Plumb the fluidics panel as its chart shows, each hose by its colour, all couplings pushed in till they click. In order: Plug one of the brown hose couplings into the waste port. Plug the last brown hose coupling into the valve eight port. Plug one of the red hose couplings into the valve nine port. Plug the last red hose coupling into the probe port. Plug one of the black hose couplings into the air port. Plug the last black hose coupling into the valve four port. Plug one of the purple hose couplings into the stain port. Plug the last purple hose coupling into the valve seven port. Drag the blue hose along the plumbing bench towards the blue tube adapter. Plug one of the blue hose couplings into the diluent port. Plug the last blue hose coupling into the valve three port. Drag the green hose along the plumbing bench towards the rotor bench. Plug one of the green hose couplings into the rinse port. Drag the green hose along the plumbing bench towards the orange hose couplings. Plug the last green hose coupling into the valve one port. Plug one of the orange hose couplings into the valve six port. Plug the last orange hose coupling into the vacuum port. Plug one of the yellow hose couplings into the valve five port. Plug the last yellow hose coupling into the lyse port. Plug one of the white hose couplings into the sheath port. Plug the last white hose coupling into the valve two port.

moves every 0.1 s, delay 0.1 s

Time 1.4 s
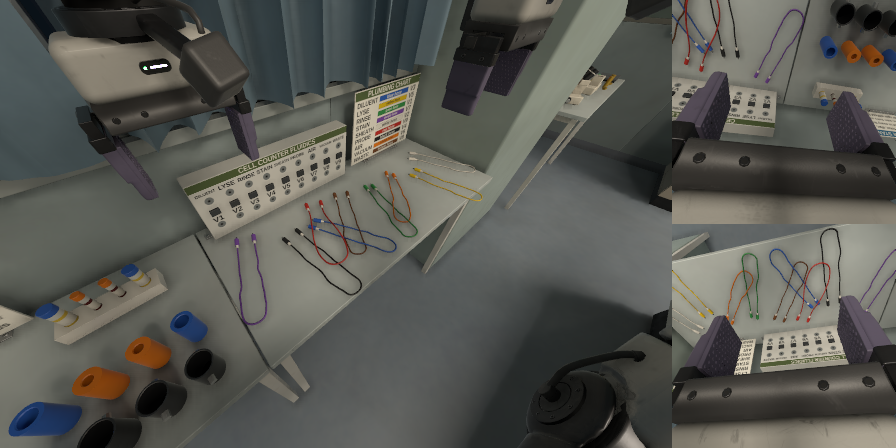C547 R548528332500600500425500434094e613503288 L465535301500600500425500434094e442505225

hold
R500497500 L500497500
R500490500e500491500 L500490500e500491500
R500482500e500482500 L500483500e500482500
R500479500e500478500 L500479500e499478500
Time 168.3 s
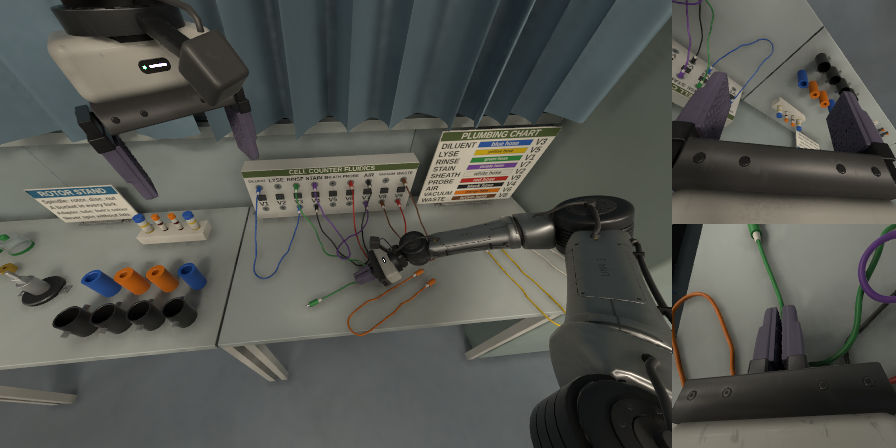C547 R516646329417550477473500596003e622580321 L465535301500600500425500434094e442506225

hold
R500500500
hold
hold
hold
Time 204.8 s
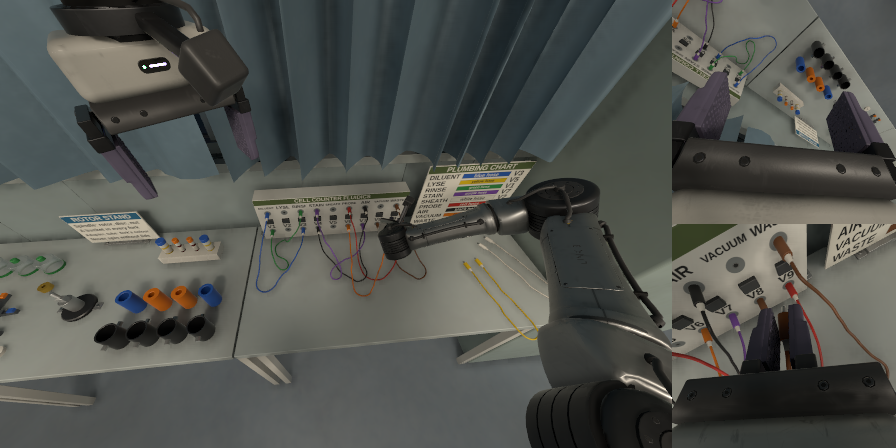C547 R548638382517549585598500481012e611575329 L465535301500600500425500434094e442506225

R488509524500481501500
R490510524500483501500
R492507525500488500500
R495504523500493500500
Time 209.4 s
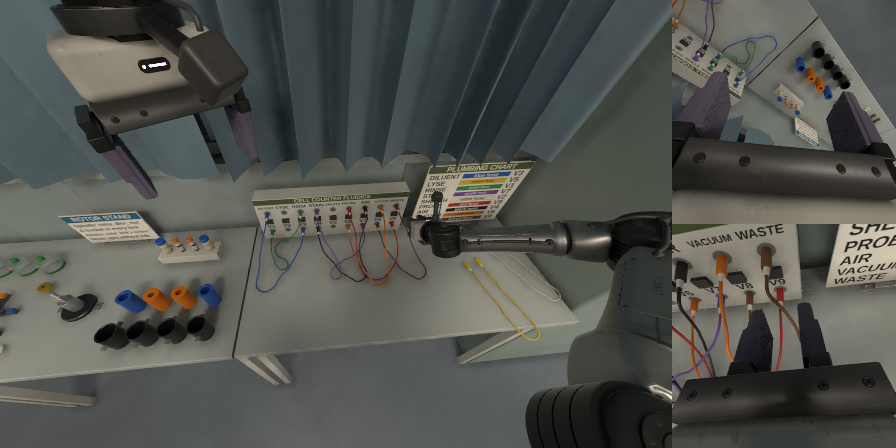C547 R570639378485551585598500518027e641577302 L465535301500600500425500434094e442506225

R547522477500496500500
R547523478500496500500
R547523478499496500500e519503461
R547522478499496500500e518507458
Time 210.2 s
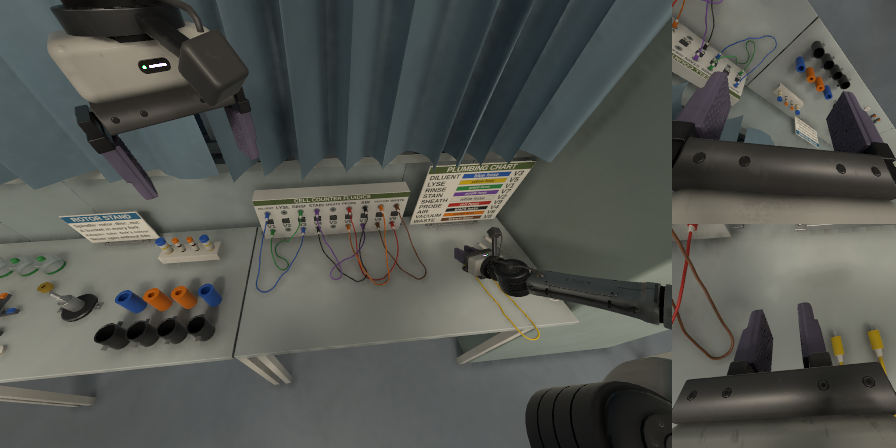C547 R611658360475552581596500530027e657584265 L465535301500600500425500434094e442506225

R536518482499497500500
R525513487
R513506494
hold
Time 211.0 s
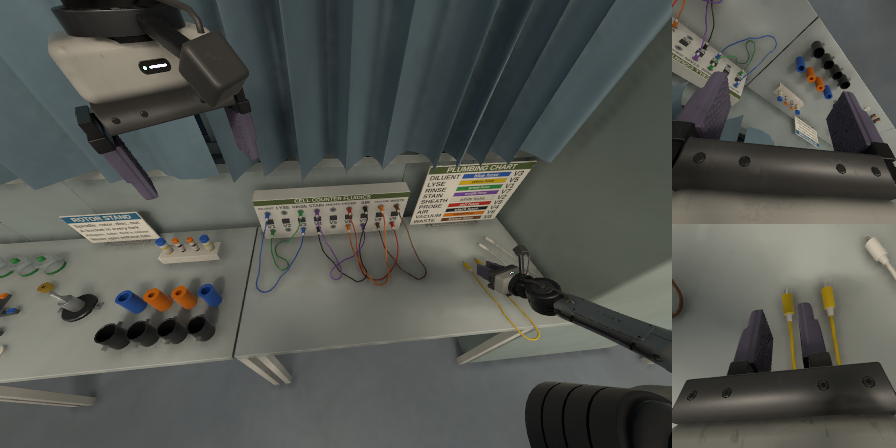C547 R625665353472553580594501533027e657594252 L465535301500600500425500434094e442506225

hold
Re501495504
Re501493507
Re501492508
Re501491509
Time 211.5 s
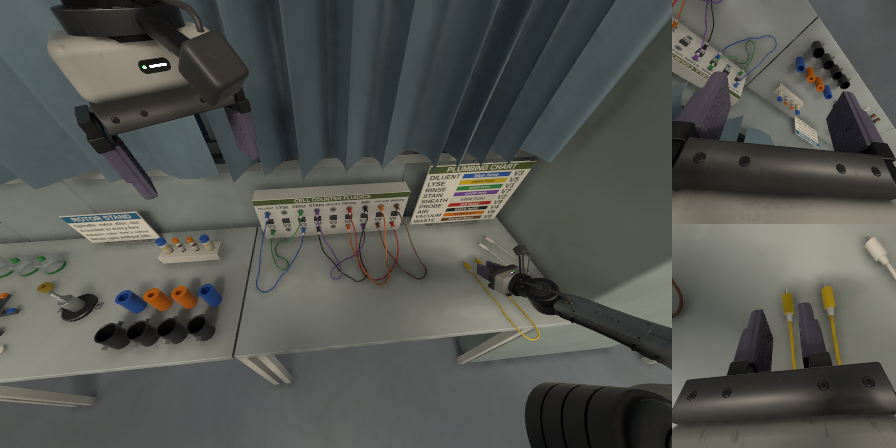C547 R625665353472553580594501533027e657591254 L465535301500600500425500434094e442506225

Re501488512
Re501484516
Re501477520
Re499473528
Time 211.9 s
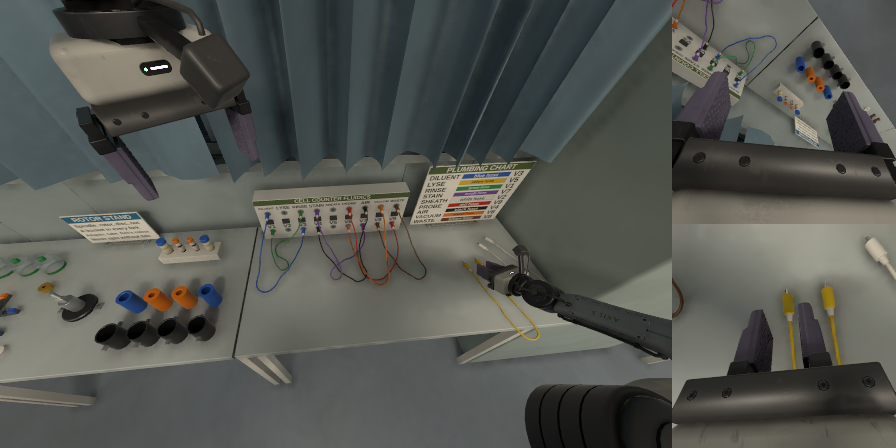C547 R625665353472553580594501533027e658584260 L465535301500600500425500434094e442506225

Re497470531
Re494473534
R500500500e492474534 Le499499500
Re489477533
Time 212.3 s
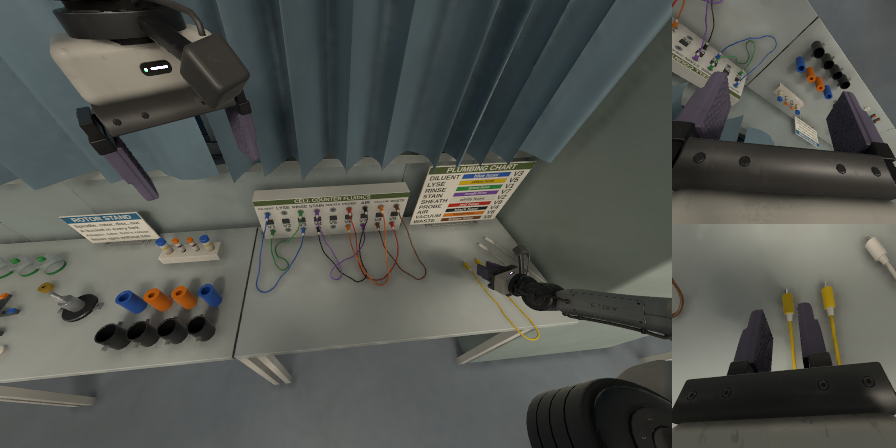C547 R625666353472553580594501533027e655573274 L465535301500600500425500434094e441506225

Re491485525
hold
hold
hold
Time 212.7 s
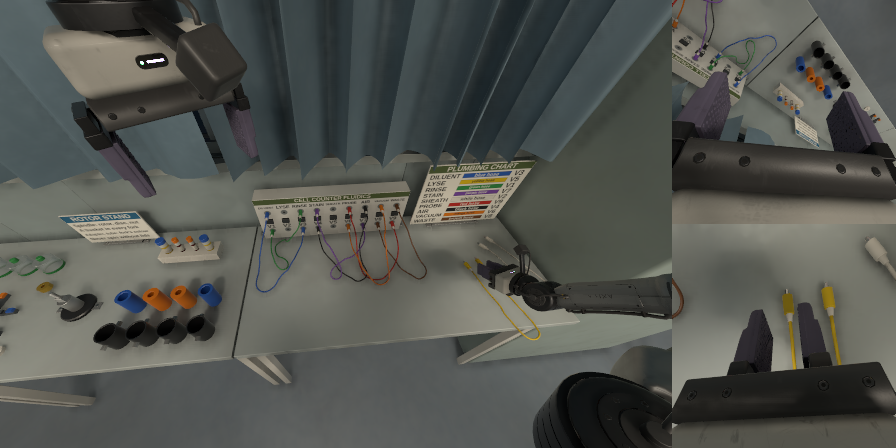C547 R625665353472553580594501533027e653568280 L465534301500600500425500434094e442506225

hold
R497508510501500499500e492502520
R495516519503500500500e482507541
R492520523e478511545
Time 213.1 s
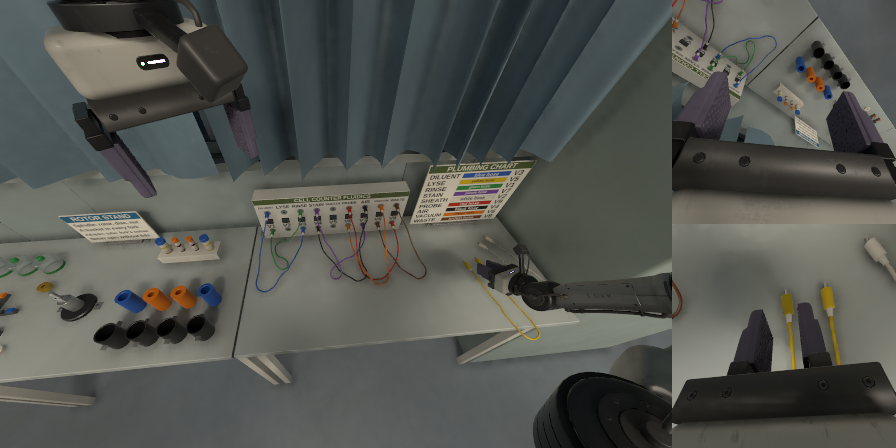C547 R624667355472553580594500533027e649569289 L465534301500600500425500434094e442505225

R494520519502501500500e479514538
R497518512e482512530
R498516507e485510522
R499509504500500500500e491506513
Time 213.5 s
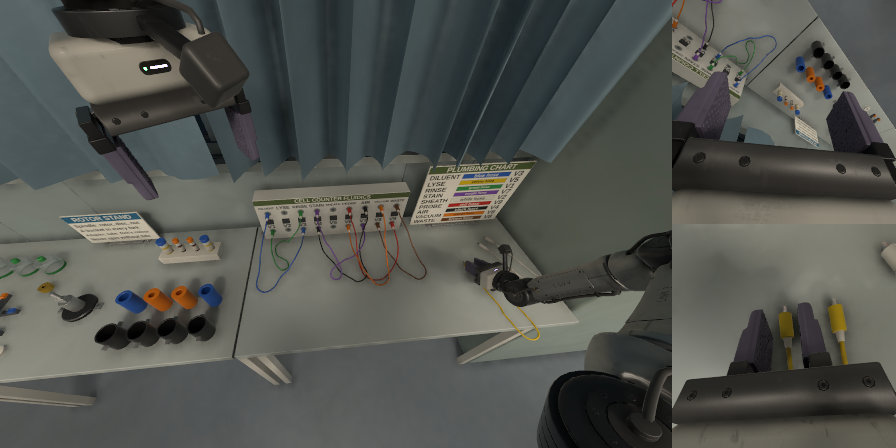C547 R622676362472550582595499532027e641575302 L465535301500600500425500434094e442506225

R499503502
hold
hold
R500501501500500500473
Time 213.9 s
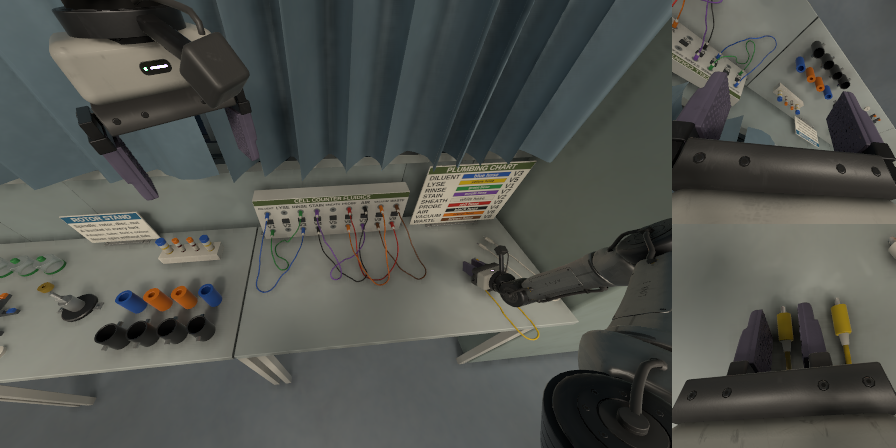C547 R622677363472550582595500532027e640575303 L465535301500600500425500434094e442506225

hold
hold
hold
hold
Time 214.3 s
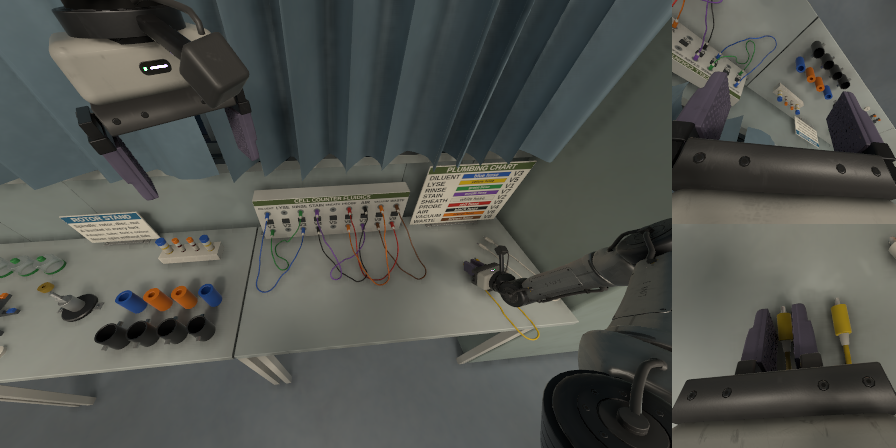C547 R622677363472550582595500532013e640575303 L465535301500600500425500434094e442506225

hold
R499494499
R497481498e510485486 Le500500499
R488470500500501500500e511478484 Le500500499
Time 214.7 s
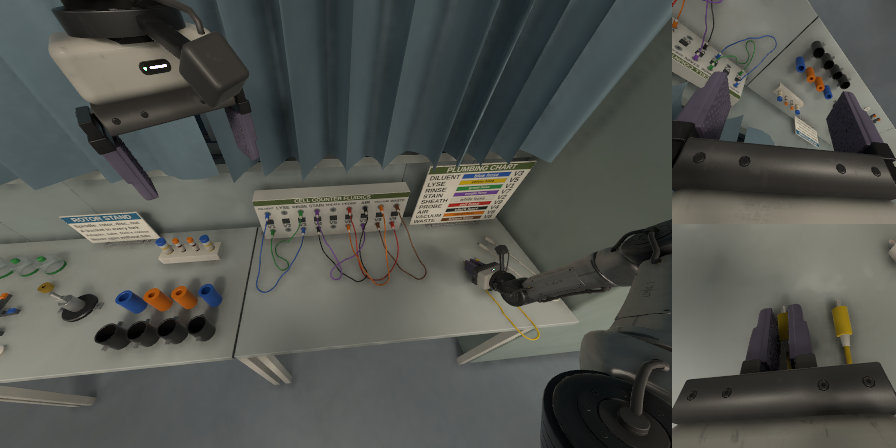C547 R621674363472550582595500532012e642573301 L465535301500600500425500434094e442506225

R473467505500502500500e508481487
R458469509
R451471510500502500500
R451473510500502500500
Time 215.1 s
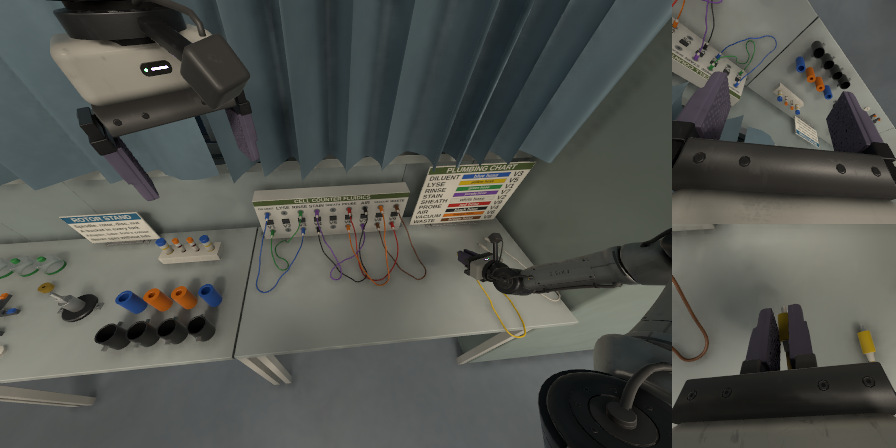C547 R606661365475550583596500529012e645567297 L465535301500600500425500434094e442506225

R451473511501502500500
R451474511501502500500
R451474510500502500500
R451474510500502500500
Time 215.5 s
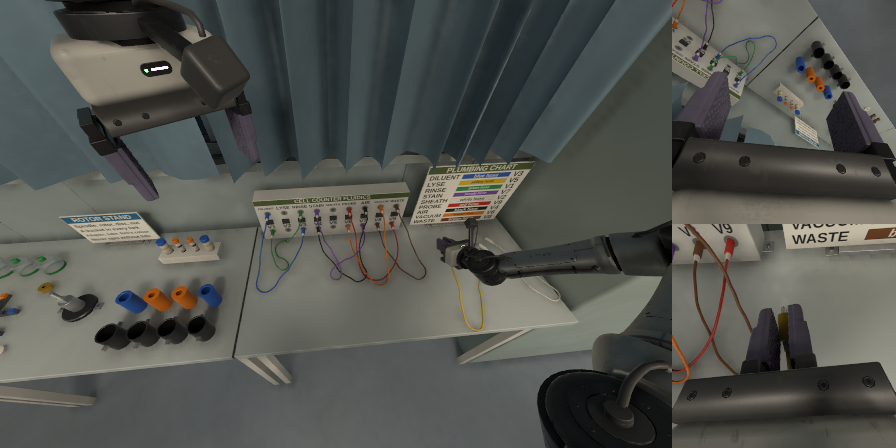C547 R585649369477550584596500526012e642567300 L465535301500600500425500434094e442506225

R451473511500502500500
R450476511500502500500
R449480511500502500500
R448487511500502500500
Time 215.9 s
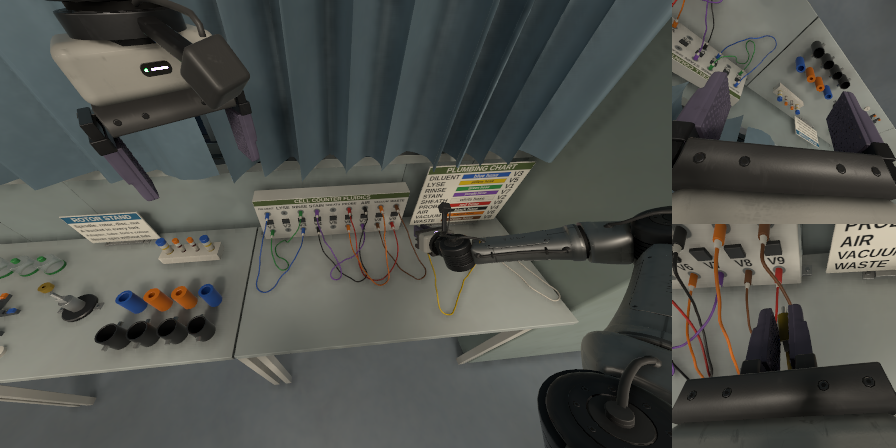C547 R563639374480550584597499523012e636572308 L465535301500600500425500434094e442506225

R446493512500502500500
R444497513501502500500
R444500512501502500500
R445500511500503500500
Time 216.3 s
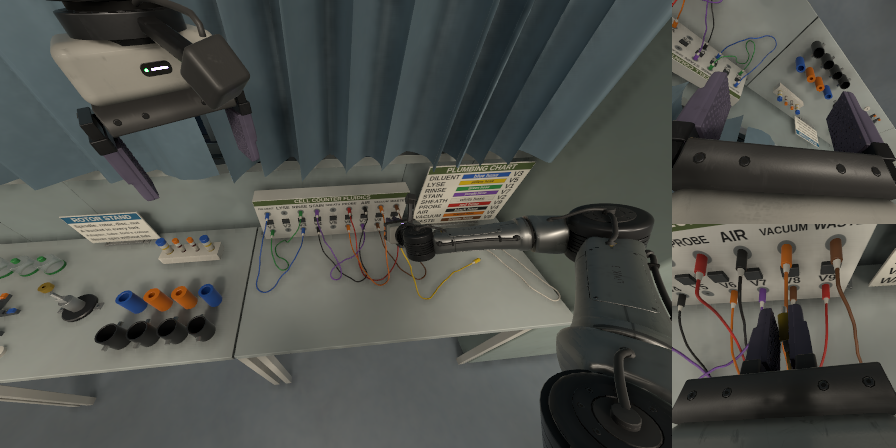C547 R540637379483550585598499521012e621584321 L465535301500600500425500434094e442506225

R445500511e453521527
R445500512500502500500e450517525
R445500512501502501500
R446504511500502501500
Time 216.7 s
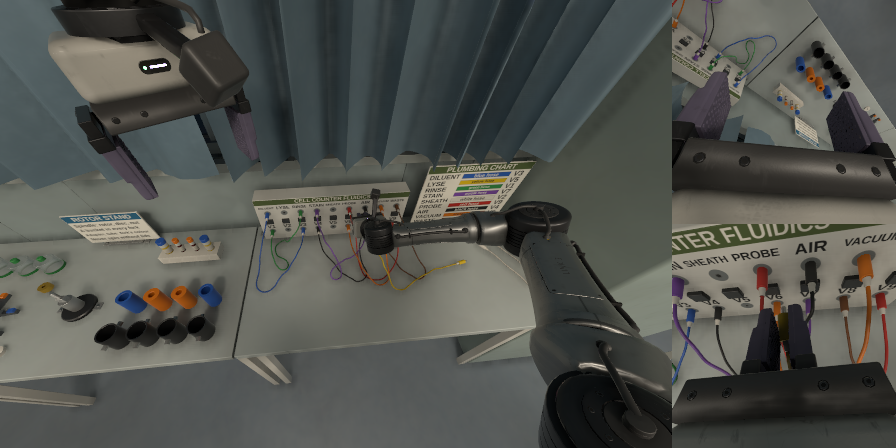C547 R516637384485549586599500517012e600592331 L465535301500600500425500434094e442506225

R448512511500503500500
R459525509
R476541505501502500500
R492552502500502500500
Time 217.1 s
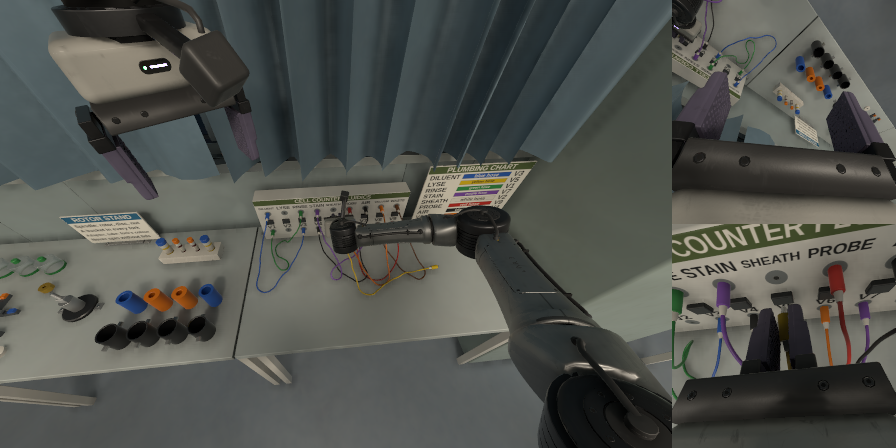C547 R498647387488549586599500514012e581601334 L465535301500600500425500434094e442506225

R500556502500502500500
R501546507500502500500
R500529513e486510498
R500513514
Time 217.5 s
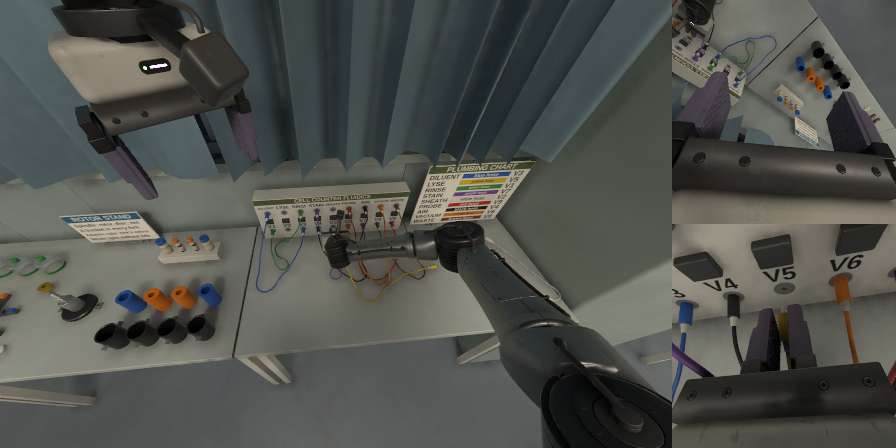C547 R498666390491549587599499511012e574609332 L465535301500600500425500434094e442506225

hold
R501501502
hold
hold
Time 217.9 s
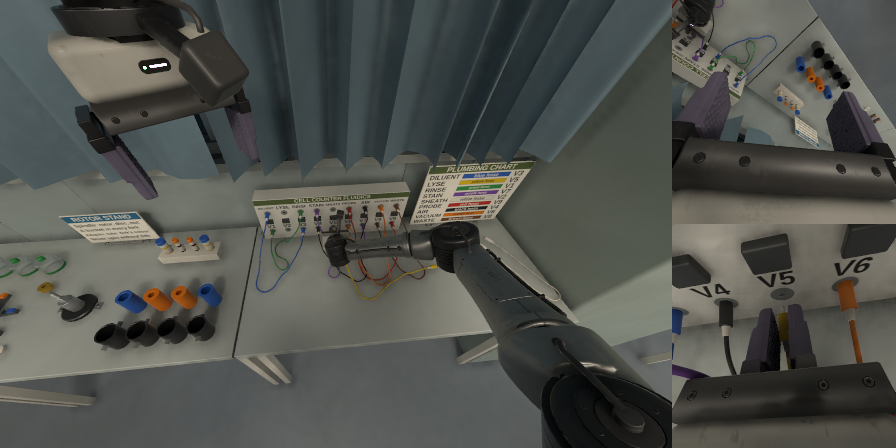C547 R498667392491549587599499511012e573609332 L465535301500600500425500434094e442506225

hold
R500498504500501500500
R499497507
hold
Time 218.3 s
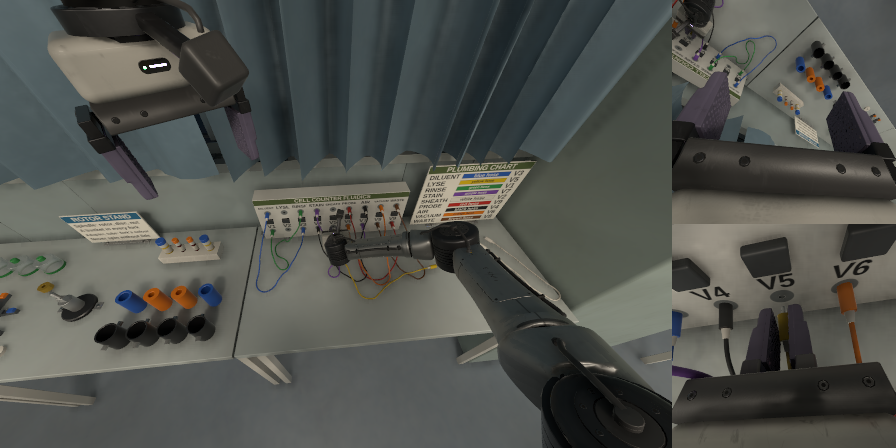C547 R498666394491549587599499510012e573609332 L465535301500600500425500434094e442506225

hold
R500499501
hold
hold
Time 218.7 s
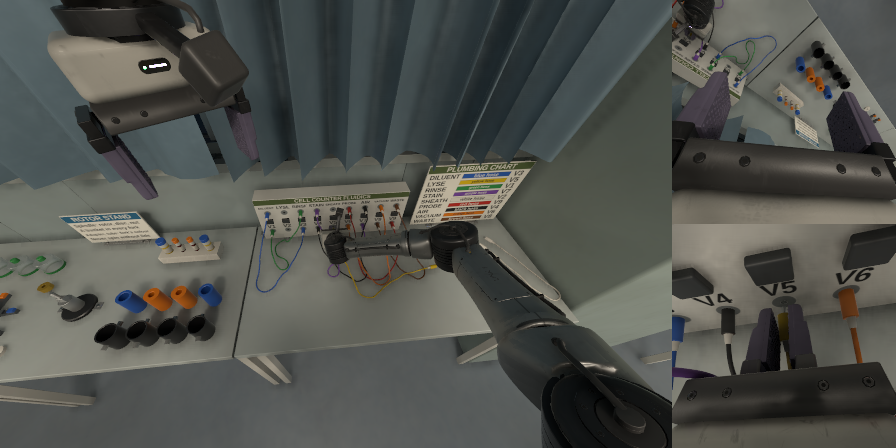C547 R497666394491549587599499510012e572609332 L465535301500600500425500434094e442506225

hold
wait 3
R500500502
R500500504
R499499506
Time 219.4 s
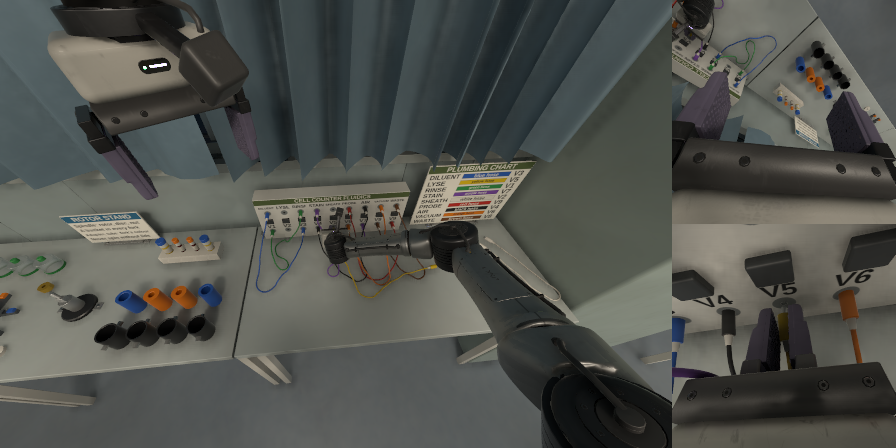C547 R498666395491549587599499510012e572609332 L465535301500600500425500434094e442506225

R499498508500500501500
R499497512501500501500
R498495517
R498494522503500500500
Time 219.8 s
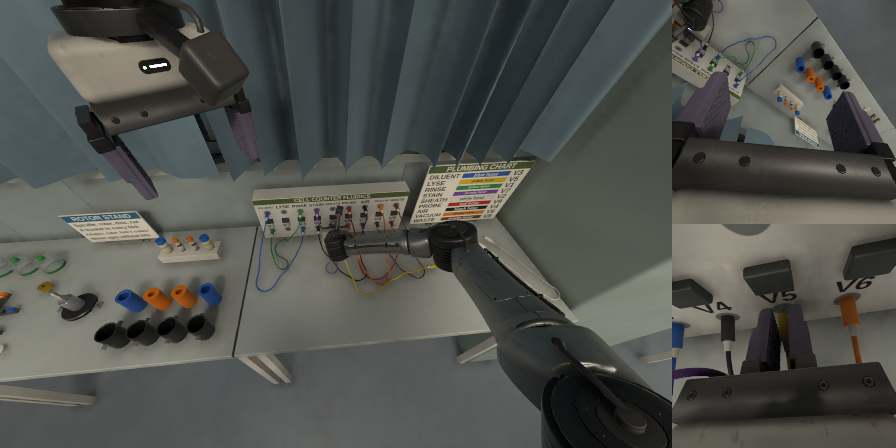C548 R497666397491550586599500510012e571608333 L465535301500600500425500434094e442505225

R497492527504500501500
hold
R498492521503501501500
R499495510502501501500
